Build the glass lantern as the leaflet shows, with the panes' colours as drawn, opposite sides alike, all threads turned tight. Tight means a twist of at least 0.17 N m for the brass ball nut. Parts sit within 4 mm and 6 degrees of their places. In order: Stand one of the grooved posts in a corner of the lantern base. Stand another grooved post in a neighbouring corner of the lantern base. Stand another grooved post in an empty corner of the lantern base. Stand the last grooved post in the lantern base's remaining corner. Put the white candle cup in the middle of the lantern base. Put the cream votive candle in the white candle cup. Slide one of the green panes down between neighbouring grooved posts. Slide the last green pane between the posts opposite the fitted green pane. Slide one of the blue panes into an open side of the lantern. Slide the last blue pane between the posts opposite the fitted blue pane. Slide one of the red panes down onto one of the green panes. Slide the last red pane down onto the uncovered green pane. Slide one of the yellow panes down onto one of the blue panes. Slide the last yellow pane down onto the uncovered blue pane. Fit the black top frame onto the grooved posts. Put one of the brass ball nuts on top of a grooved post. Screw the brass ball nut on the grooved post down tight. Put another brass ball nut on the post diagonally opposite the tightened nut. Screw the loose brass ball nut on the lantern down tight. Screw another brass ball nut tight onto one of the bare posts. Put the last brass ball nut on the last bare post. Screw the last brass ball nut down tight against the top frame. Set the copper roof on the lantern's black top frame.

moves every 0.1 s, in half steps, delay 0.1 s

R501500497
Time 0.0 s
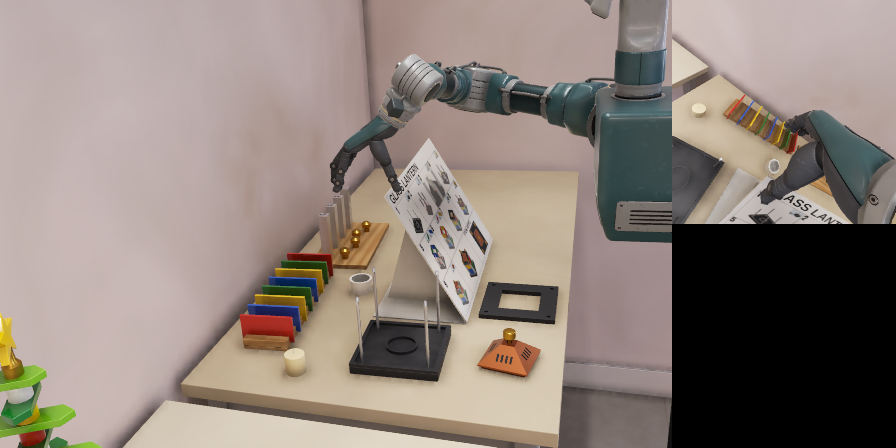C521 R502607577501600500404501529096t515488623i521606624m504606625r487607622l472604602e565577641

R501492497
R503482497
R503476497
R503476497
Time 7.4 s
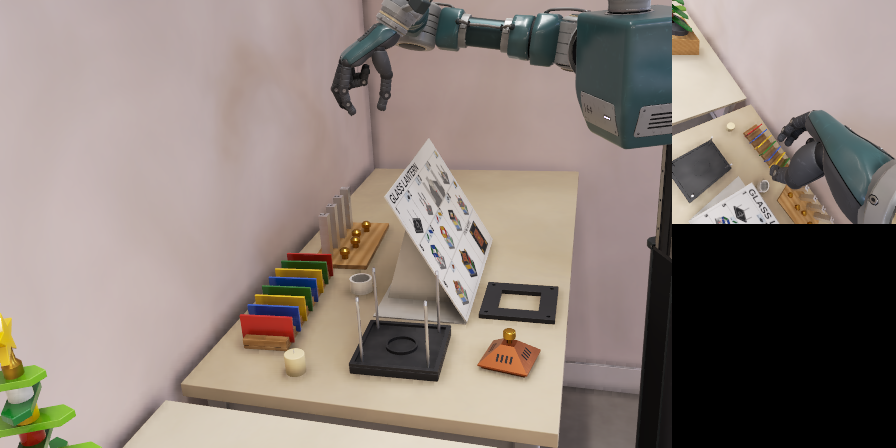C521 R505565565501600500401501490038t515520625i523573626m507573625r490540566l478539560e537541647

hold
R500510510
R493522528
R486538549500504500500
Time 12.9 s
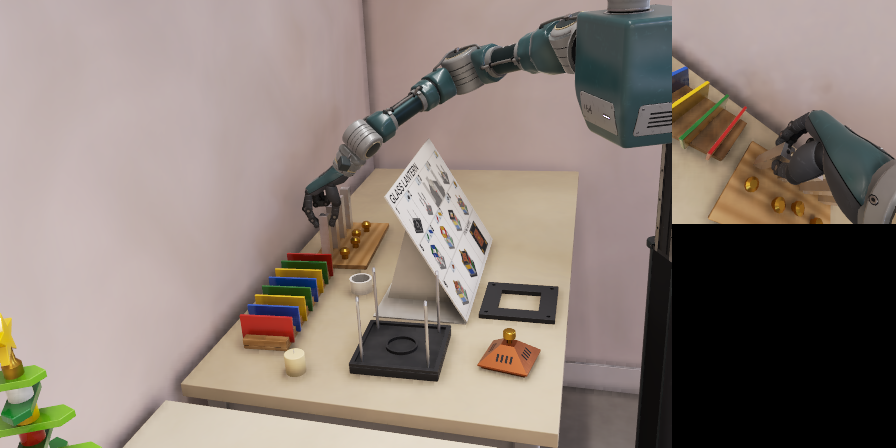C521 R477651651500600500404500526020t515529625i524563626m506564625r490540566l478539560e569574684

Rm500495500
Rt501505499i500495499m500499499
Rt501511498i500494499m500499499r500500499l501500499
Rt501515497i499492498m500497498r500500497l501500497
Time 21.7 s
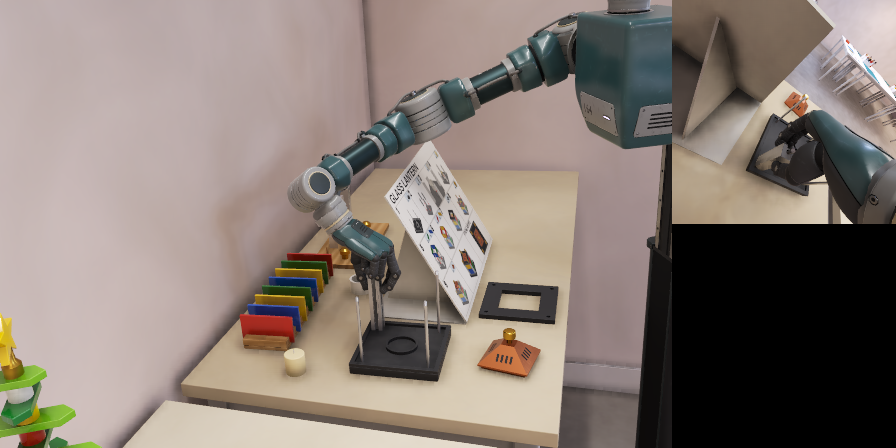C521 R504651560502600503594499466022t515527625i524563626m506564625r490543556l478542551e536584616

Rt500493499i500510499m500508500r500498504l501498502
Ri500510499m500508500r500499504l500499503
Rt500496500r500498507l501498506
Ri500502500l500500504
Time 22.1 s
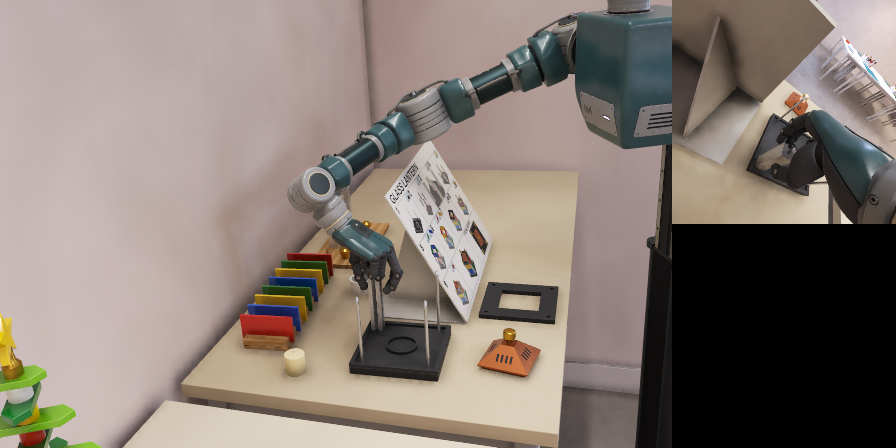C521 R504651560502600503594499466037t515521624i524572625m506572625r490542559l478541553e536584616

Rr500501503l500500502
Rr500500502l500500502
Rr500500502
Rr500499502
Rl501500501
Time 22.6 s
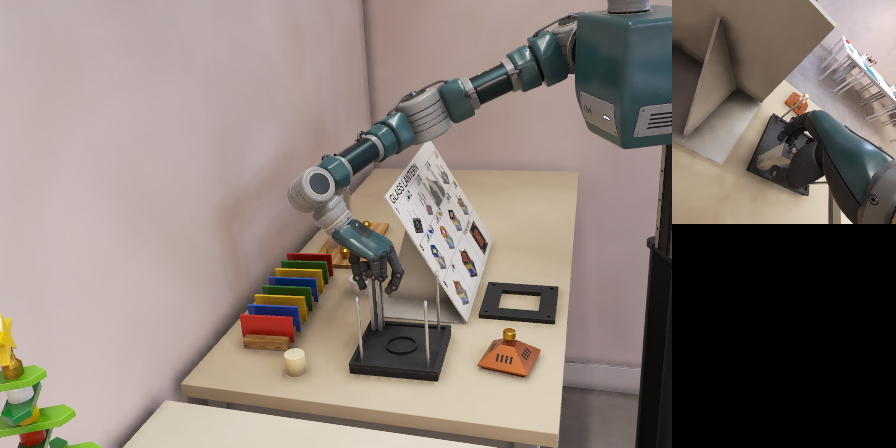C521 R504651560502600503594499466038t514520624i524573625m506573625r490540565l478540558e536584616

R504488498
R504470498
R502450498l500499501e493474512
R502432498e489464514
R504418500500502500500
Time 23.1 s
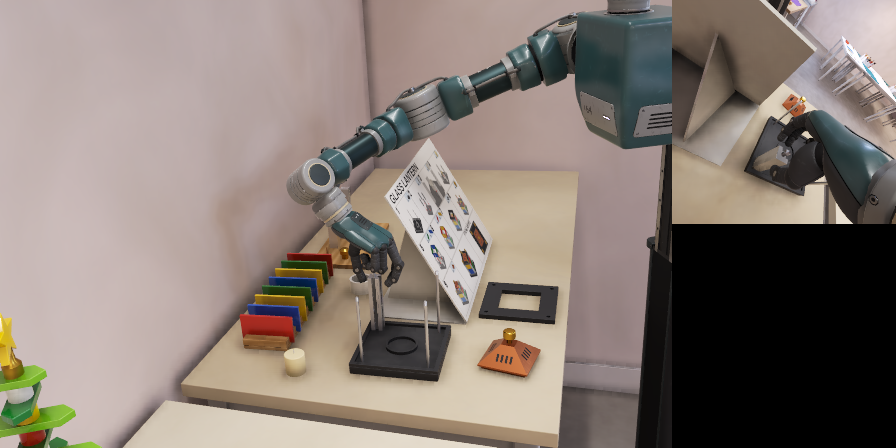C521 R504645560502600503594499466038t514520624i524573625m506573625r490540566l479539559e535581618

R504406500500506500500
R502394504500512500500
R502384508500520500500e492450536
R499384514500528500500e496450542
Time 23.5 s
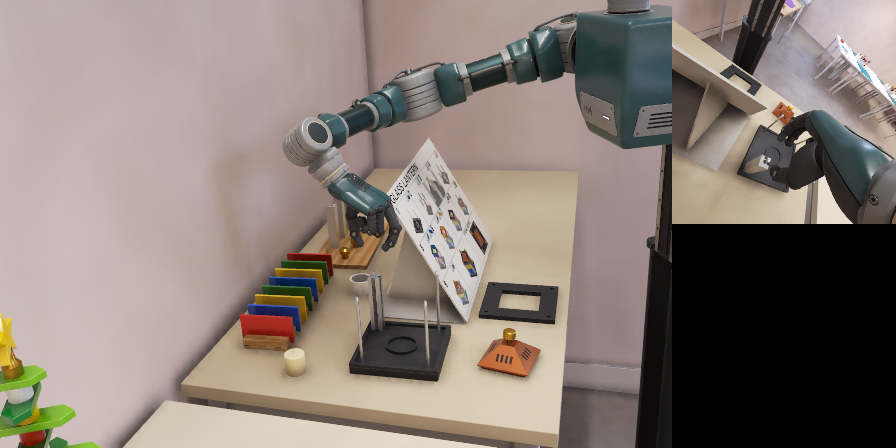C521 R504622561501600503592500460038t514520624i524573625m506573625r490540566l478539560e533570627

R499392520500532500500e500456544
R497406528500532500500e504460546
R496420536498528500500
R494438544498526500500
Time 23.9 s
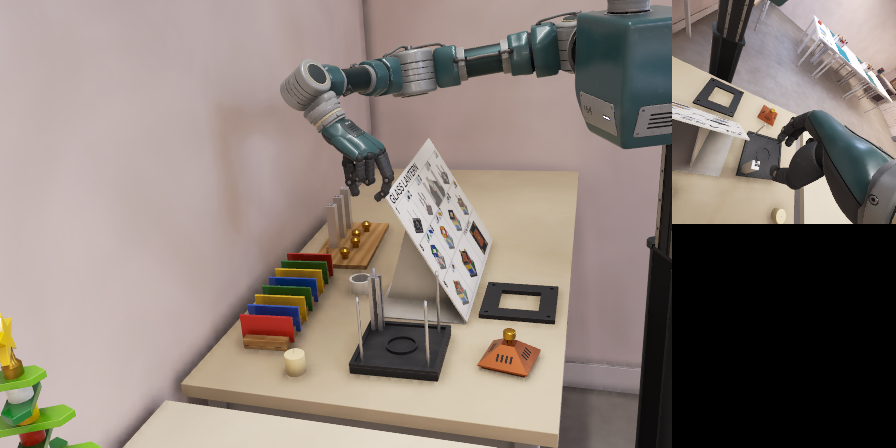C521 R502600566501600502581500441038t514520624i524573625m506573625r490540566l478539560e533561637

R492458550500524500500
R490476558500522500500
R489494564500522500500
R487514572500526500500e527504561
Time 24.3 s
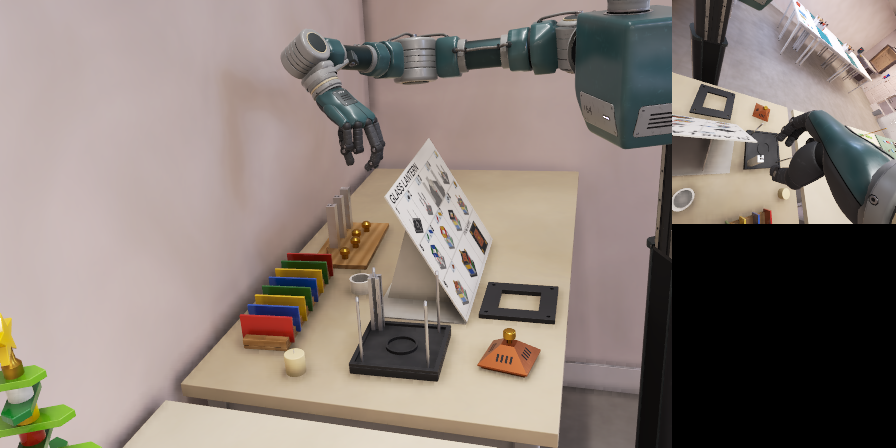C521 R500593578501600501569500427038t514520624i524573625m506573625r490540566l478539560e537560649

R487530579500528500500
R484542589500534500500
R482554601500538500500
R477560611500542502500
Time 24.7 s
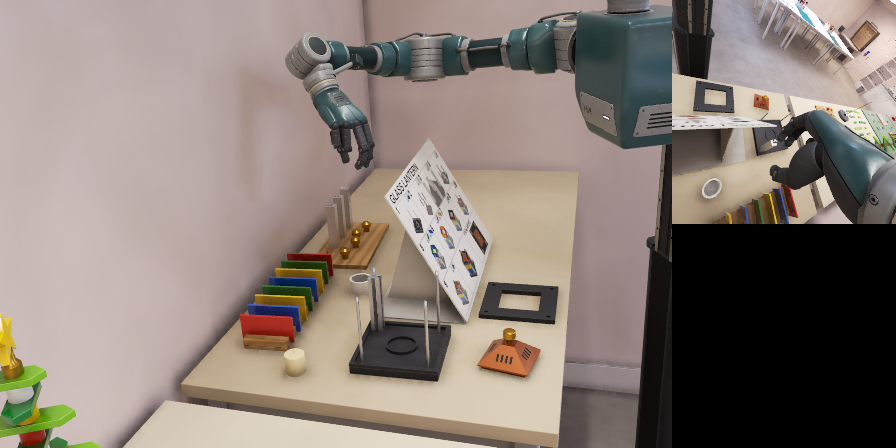C521 R496600596502600501550500414038t514520624i524573625m506573625r490540566l478539560e546564664

R477562615500544502500e557518567
R479562615500544502500e557510561
R479562615500544502500
R477564615502544502500
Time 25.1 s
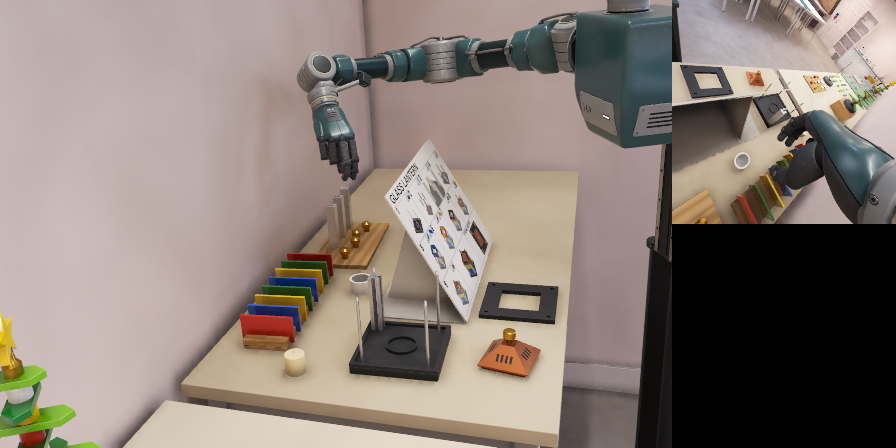C521 R492612618501600500524500403038t514520624i524573625m506573625r490540566l478539560e555566674

R477562615502544502500
R477562613500542502500
R479562613500538502500e517514513
R481558605502530500500e506514500
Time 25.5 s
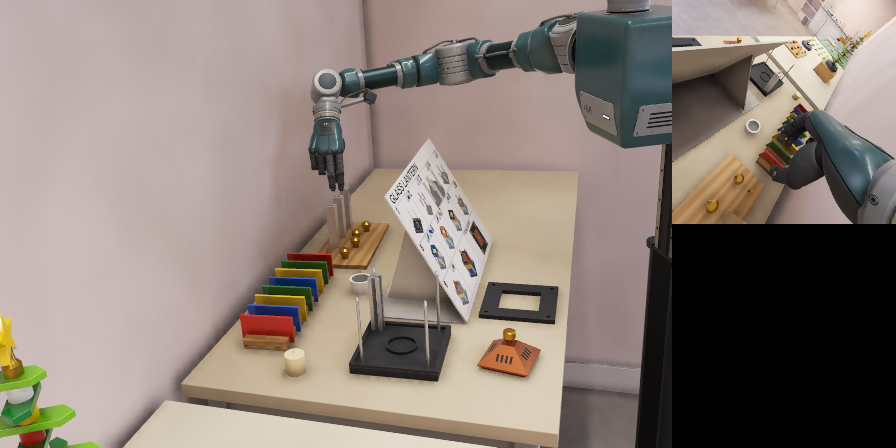C521 R486625643500600500492500400038t514520624i524573625m506573625r490540566l478539560e564570681

R484548589502522500500e492514492
R487538568502512502500e485514485
R492526548502506502500
R497514526
